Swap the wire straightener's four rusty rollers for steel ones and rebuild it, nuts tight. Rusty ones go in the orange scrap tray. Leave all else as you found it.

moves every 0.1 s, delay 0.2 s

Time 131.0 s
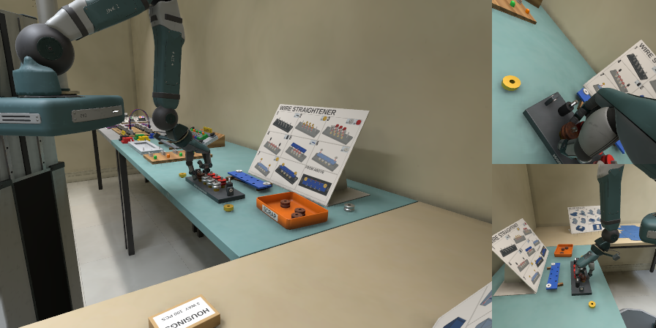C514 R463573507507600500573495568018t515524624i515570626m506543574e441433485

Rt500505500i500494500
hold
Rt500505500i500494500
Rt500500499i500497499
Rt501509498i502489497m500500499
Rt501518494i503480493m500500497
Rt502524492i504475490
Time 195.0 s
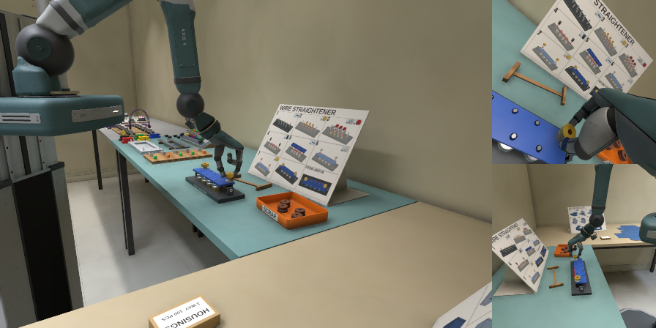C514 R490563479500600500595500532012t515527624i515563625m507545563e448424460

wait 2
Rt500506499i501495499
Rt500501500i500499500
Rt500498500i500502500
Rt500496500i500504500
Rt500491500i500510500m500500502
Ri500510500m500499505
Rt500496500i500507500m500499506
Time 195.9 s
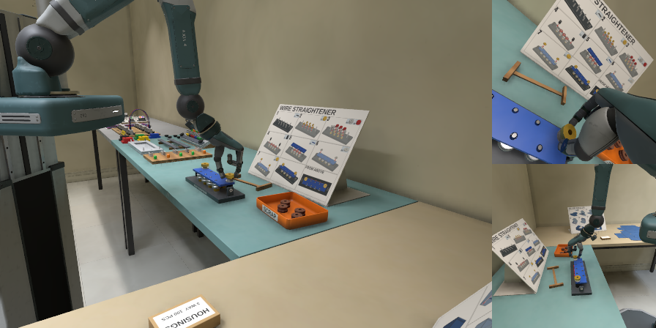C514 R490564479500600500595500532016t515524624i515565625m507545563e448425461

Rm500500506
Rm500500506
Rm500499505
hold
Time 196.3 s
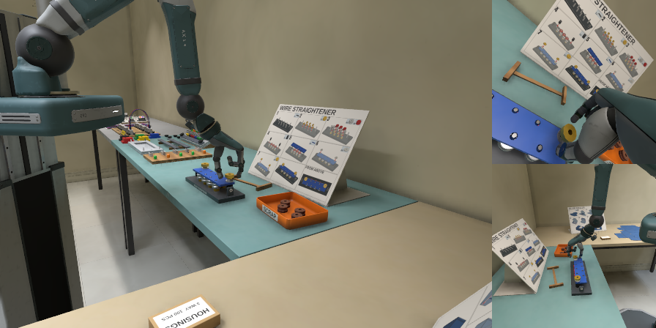C514 R490564479500600500595500532027t515518624i515575625m507544570e448425461

hold
R495502497m500500501
R490503493500501500500
R490502491500502500500
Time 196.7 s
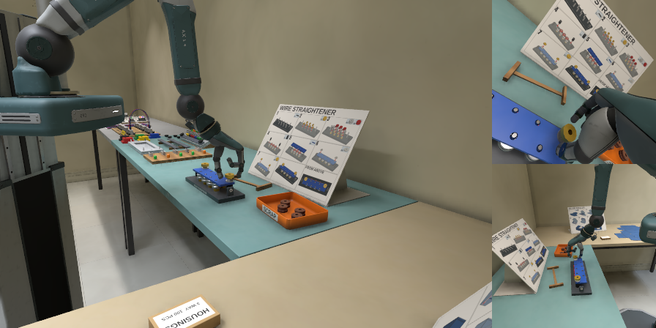C514 R489564479500600500595500532026t515518624i515575625m507543574e448425461

R493501490500502500500
R494501490500502500500
R493500490500502500500i500495500
R490500492i500494500
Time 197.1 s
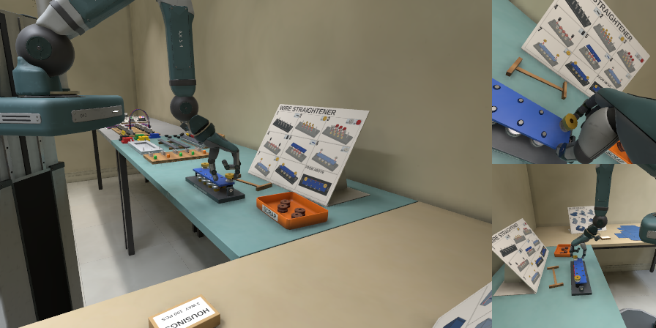C514 R486565475501600500595499530029t515518624i515580626m507543574e449425460

R489500495i500492500
R489501498i501491499
R488501501500499501500i502490499
R489500505500497500500i503490499
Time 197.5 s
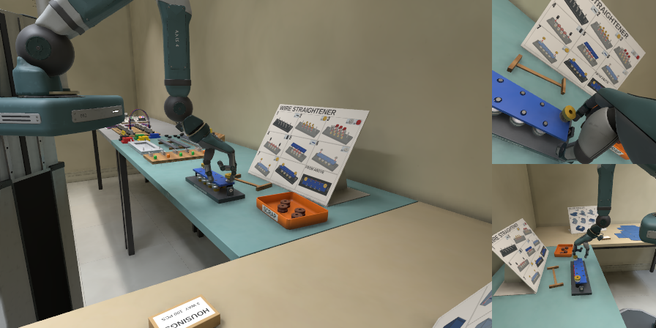C514 R483565472501600500596499528029t515518624i513580626m507543574e449424458

R491500509499496500500
R494501511
R497501511500497500500
R500501511500497500500i501503501
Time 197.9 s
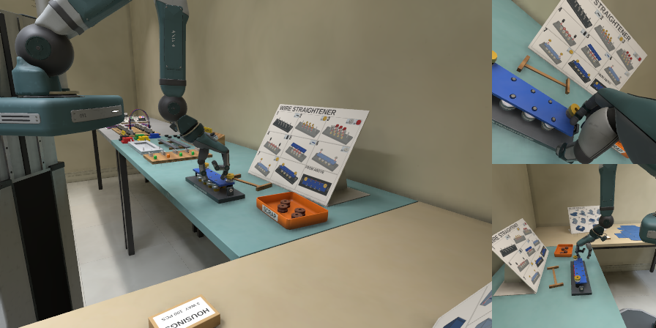C514 R479565474501600500595499531023t515518624i515568624m507543574e448424459

R503500511500497500500i500505501
R506500510i500507501
R508500509i500508501
R510500506500499500500i499510501
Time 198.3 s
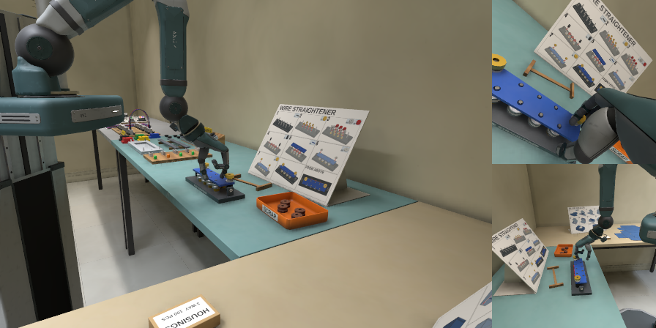C514 R479565478501600500594499534022t515518625i516568625m507543574e447424462

R512500504i499510501
R512500500500501500500i498510501
R512500497500502500500
R510500493500503500500i498506500
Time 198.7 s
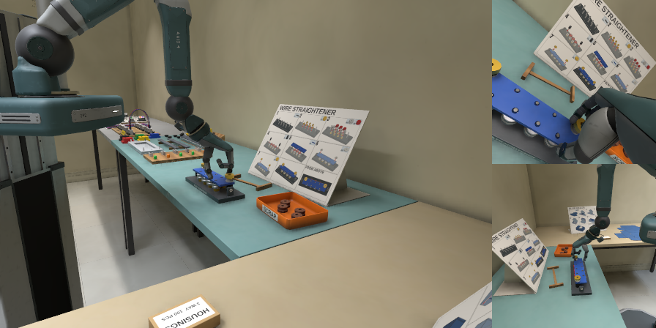C514 R482565480501600500593500536025t515518625i517572625m507543574e447425463

R507500490500503500500
R504500489500503500500i499499499
R501500490500503500500i499496500
R497500490i500495500
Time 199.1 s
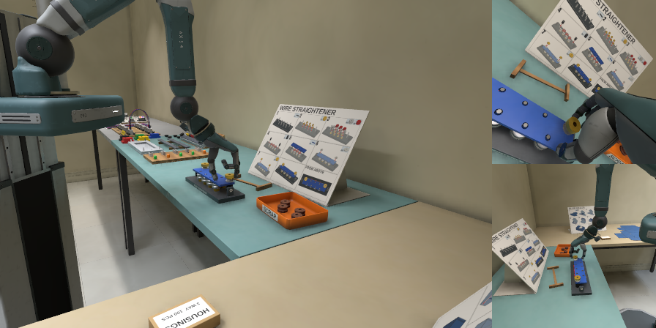C514 R486565478500600500595500532029t515518624i515581626m507543574e448425461

R495500491500502500500i500494500
R492501492i501494499
R490501494i501493499
R489500498i501492499
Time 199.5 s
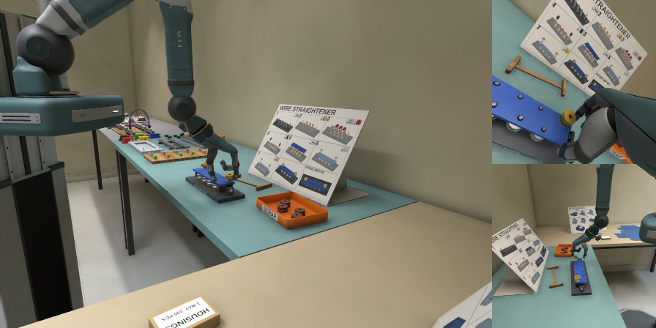C514 R485565473501600500596499529029t515518624i514580626m507543574e449425459

R488500501500499500500i502492500
R489500504500498500500i502491500
R490500508499497500500i503491500
R492501511499496500500
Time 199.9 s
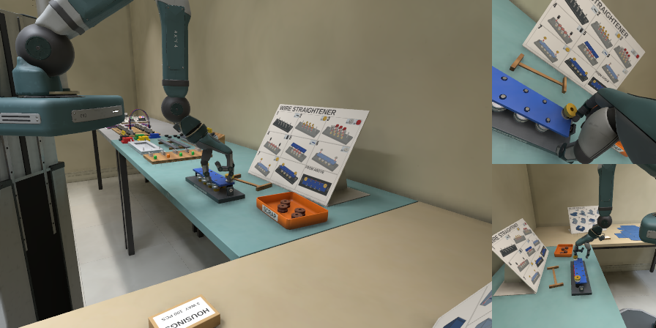C514 R481565472501600501596499528027t515518624i513577625m507543574e449425458

R496501512499496500500
R500501512500497501500i501503500
R502500512500497500500i501505501
R505500511i500507501
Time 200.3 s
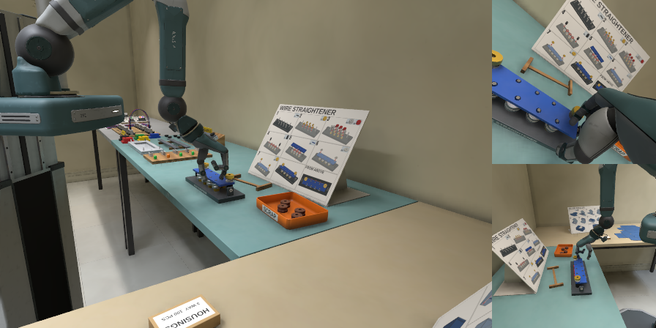C514 R478565475501600500594499533022t515518624i516567625m507543574e448425461

R507501509500498500500i499508501
R509501507i499509501
R511500504500500500500i499510501
R512500501500501500500i498510501
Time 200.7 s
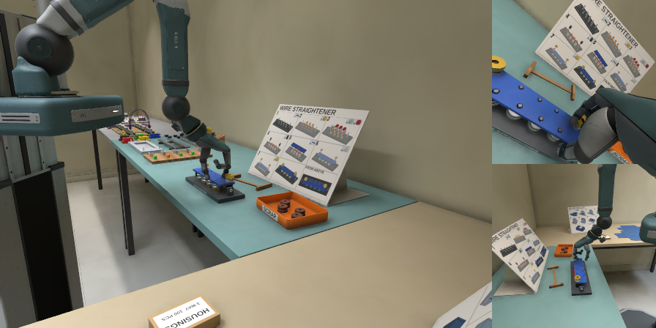C514 R480565479501600500594499535023t515518625i517568625m507543574e448425463

R512500498500502500500i498509500
R511500494500503500500
R508500491500503500500i498503499
R504500490500503500500
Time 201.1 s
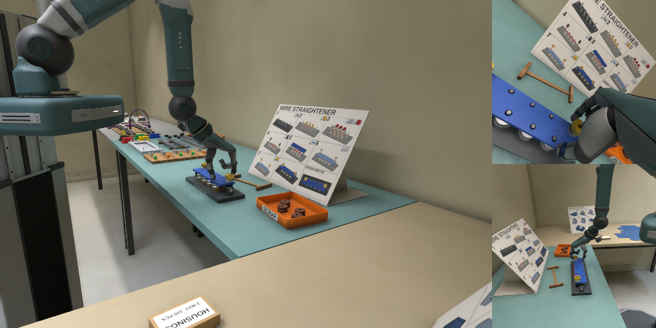C514 R484565479500600500594500534028t515518624i516579626m507543574e448425462

R501500489500503500500i499497500
R498500490i500495500
R496500490500502500500i501493500
R493500492i501493500
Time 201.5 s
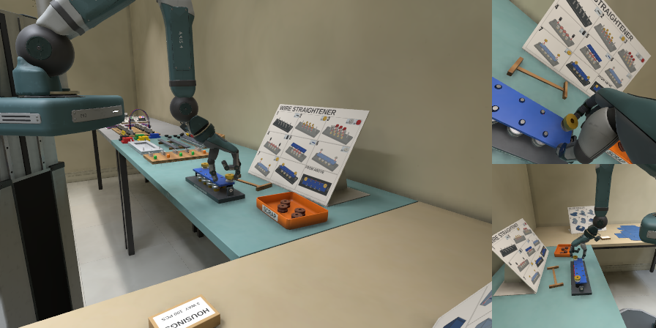C514 R486565475500600500595500530029t515518624i514581625m507543574e449425460

R490500494i501492500
R489500497i501491500
R489500500i502491500
R492500502i503491500
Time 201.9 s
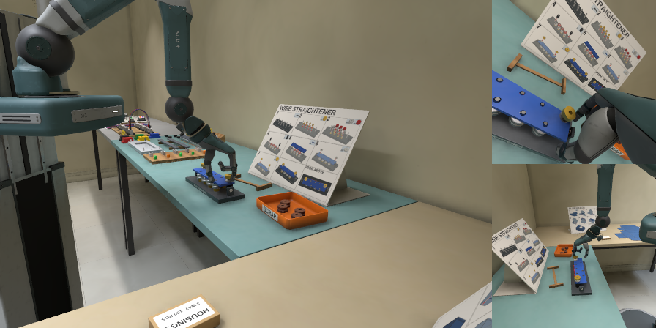C514 R483565472501600500596499528028t515518624i513579625m507543574e449425458

hold
hold
hold
Ri501501500
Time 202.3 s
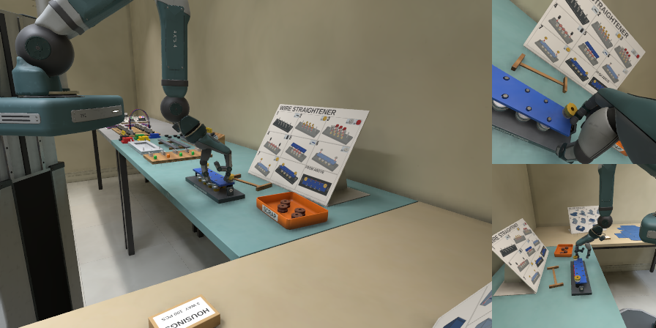C514 R481565472500600501596499528024t515518624i515570625m507543574e449425458

Ri501502500
Ri501504500
R498501504499498500500i501505500
R495502506i501506500
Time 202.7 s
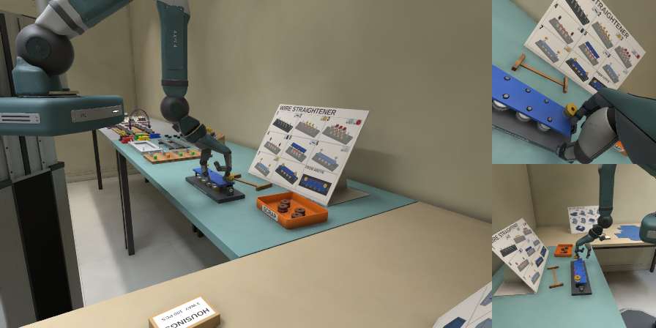C514 R481565472500600501596499528023t515518625i515569625m507543574e449425459

R493502509500497500500i501507501
R495502512500497500500i501508501
R498501513500496500500i501509501
R502501513i500510501
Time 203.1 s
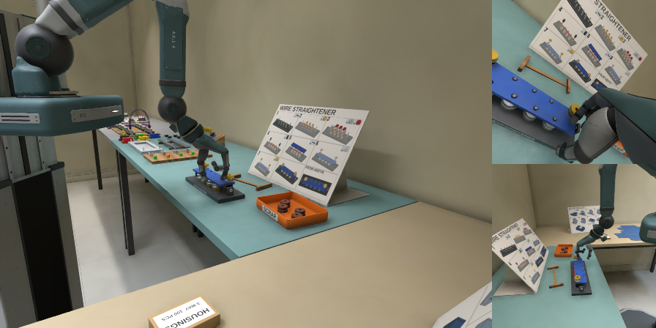C514 R478565474501600500595499531024t515518625i516570625m507543574e449425460

R505501511500497501500i500510501
R507501510i499511501
R509501508
R511500506i498509500
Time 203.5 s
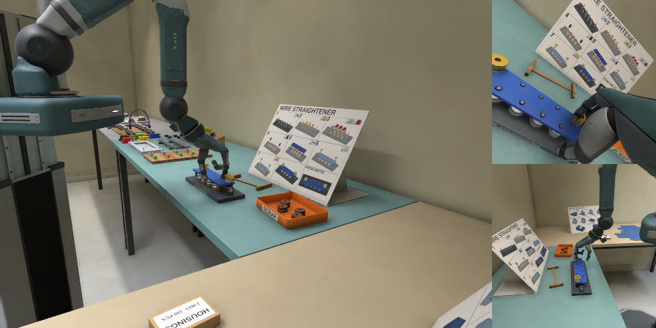C514 R478565478500600500594500535025t515518625i517572625m507543574e448425462

R511500503500500500500
R511500499500501500500i498503500
R510500496500502500500i499500500
R508500494500502500500i500495500
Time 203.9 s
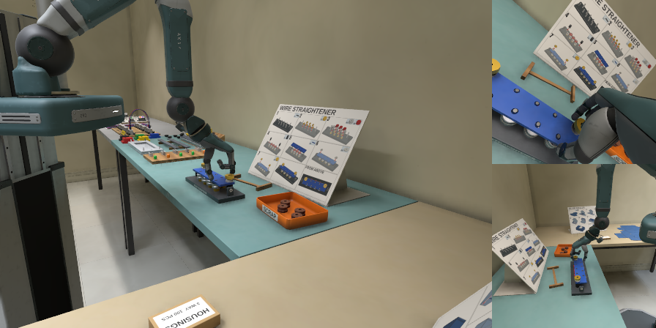C514 R483566480500600500594500535029t515518624i515582626m507543574e448425463

R506500492500502500500i500493500
R503500490500503500500i500493500
R500500489500503500500i500493499
R496500489500502500500
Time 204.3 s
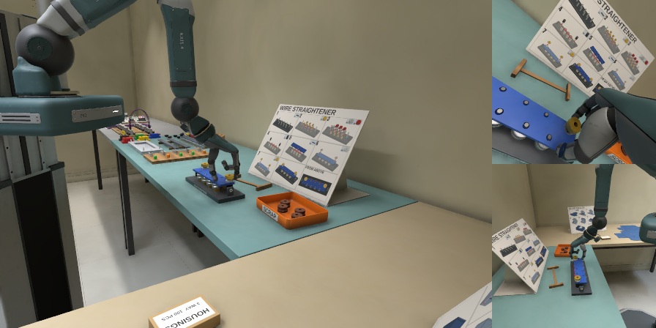C514 R486566477500600500595500532028t515518624i515579626m507543574e449426461

R493500490i500492499
R490499492500501500500i501491499
R488499495i502490499
R487500499i502489499
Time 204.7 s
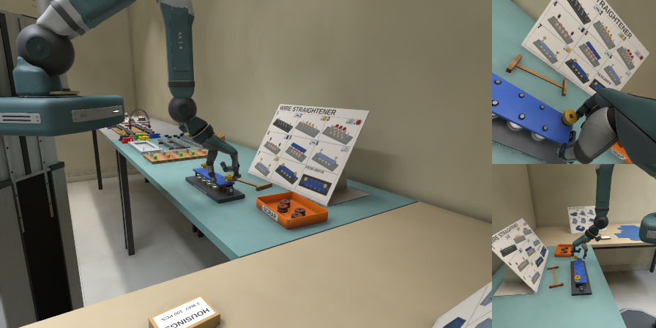C514 R485566473500600500596500529029t515518624i514579625m507543574e449426459

R487500503500498500500i503489499
R489500506500497500500
R492500508500497500500i502497500
R494501509500497500500i501501501
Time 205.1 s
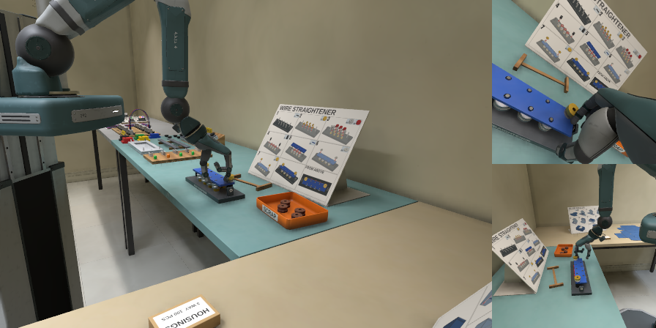C514 R480566473500600500596500529024t515518624i515570624m507543574e449425459

R497501510500497500500i500504501
R500500511500497500500i500505501
R503501511500497500500i500507501
R506501509i499508501
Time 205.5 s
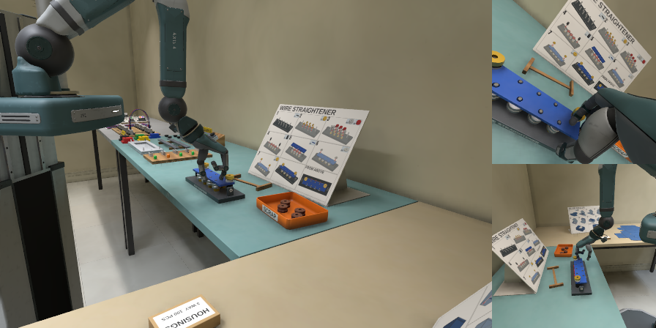C514 R478566476501600500594499533023t515518625i516568625m507543574e448425461

R508501507i499508501
R510500505i499508501
R512500502i499508500
R512500499500501500500i498507500
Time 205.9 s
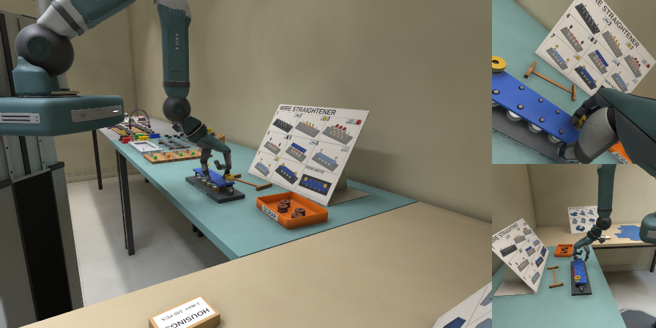C514 R480566480501600500594499535025t515518625i516572626m507543574e448425463

R510500496500502500500
R509500493500503500500
R507500491500503500500
R503499489500503500500i499499500
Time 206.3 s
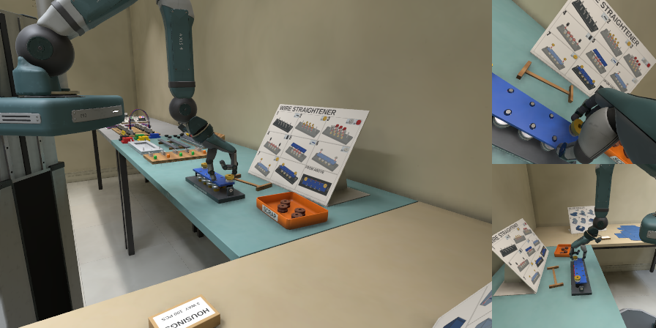C514 R485566479500600500594500534028t515518624i515579626m507543574e449426462

R499499489500503500500i500498500
R497500489i500496500
R494500491500502500500i500494499
R491500492i501492499
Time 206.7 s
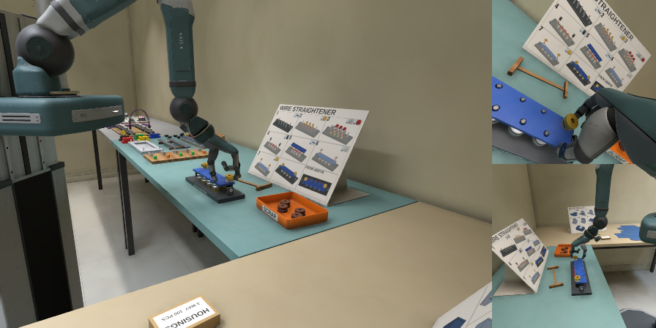C514 R486566476500600500595500530030t515518624i514582626m507543574e449426460

R489500495i501491499
R488500498500499500500i502489499
R488500502500498500500i503489499
R488500506499497500500i503488499
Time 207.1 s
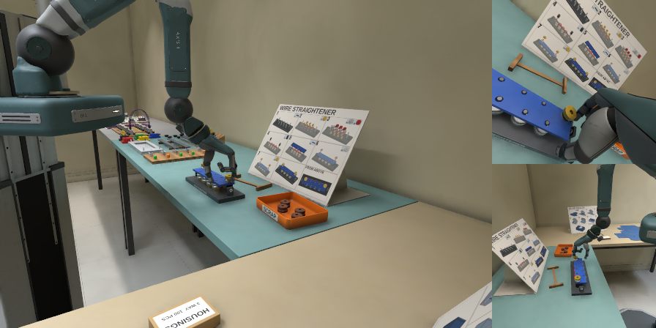C514 R483566472501600501596499528030t515518624i513581625m507543574e450425459

R491500509500497500500i503491500
R494501512500496500500
R497501512i501501501
R500501511500497501500i500504501
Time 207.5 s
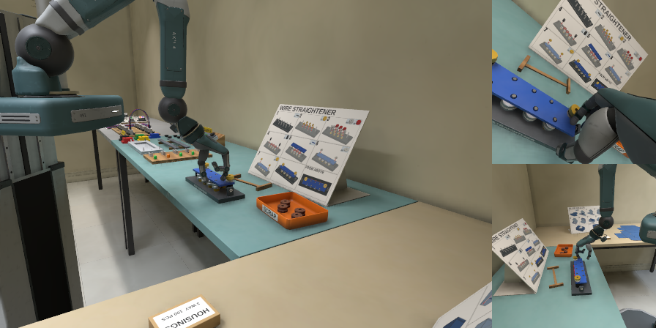C514 R479566474501600501595499531023t515518624i516568624m507543574e449425460

R503500510500497501500i500506501
R505500509i500506501
R508500508500499500500i499507501
R510500505i499508501
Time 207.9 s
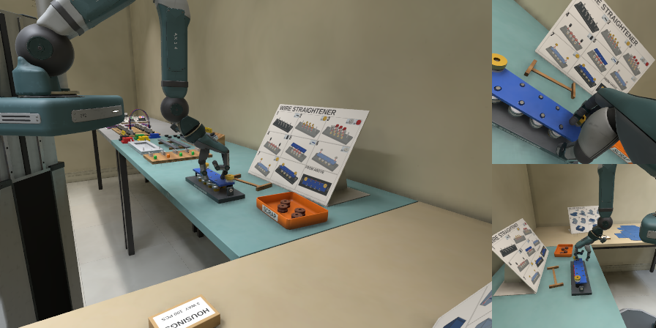C514 R479566478500600500594500535023t515518625i516569625m507543574e448425462

R511500502i499509500
R511500499500501500500i499507500
R510500495500502500500i498506500
R509500492500503500500
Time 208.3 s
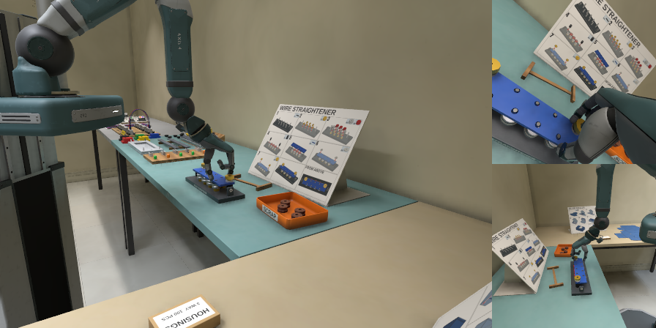C514 R483566480500600500594500535026t515518625i516574625m507543574e448426463

R509500493
R511500497500502500500i499499500
R510500500i500497500
Ri500496500
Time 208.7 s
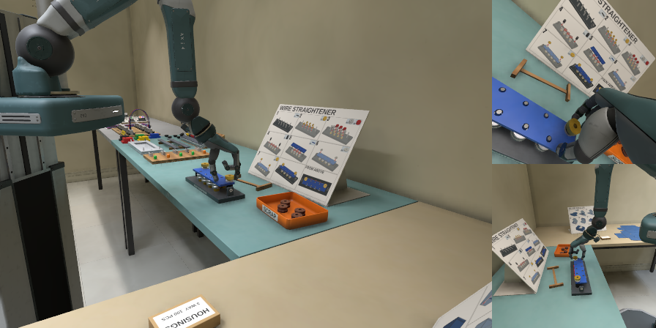C514 R487566478500600500595500533028t515518624i514580626m507543574e449426461

hold
hold
hold
hold
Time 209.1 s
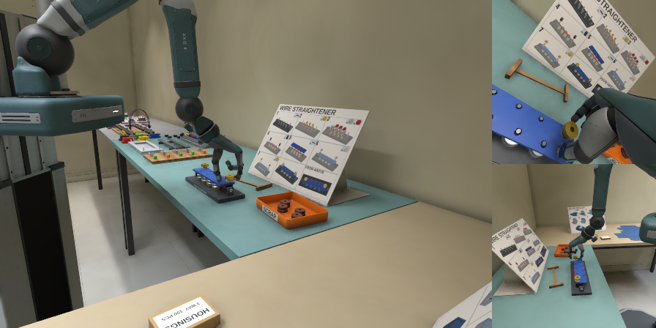C514 R489566478500600500595500532027t515518624i514576626m507543574e449426461

hold
hold
R499500500
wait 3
R499500499
R497499498
R496499497
R496499496
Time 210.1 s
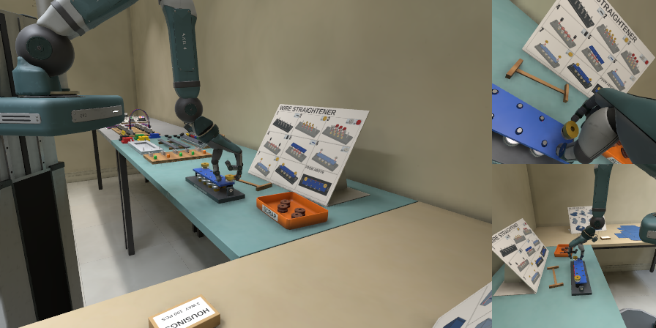C514 R488566478500600500595500532027t515518624i514576626m507543574e449426461

R497500495500501500500
R497500495i501499500
R497500494500501500500
R497500494500501500500i501496499
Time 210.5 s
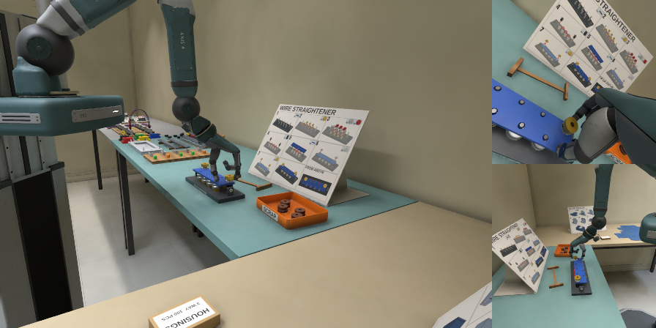C514 R487566477500600500595500532027t515518624i514577626m507543574e449426460

R496500494500501500500
R495500494500501500500i500493499
R495500494500501500500
R494500495i500491499
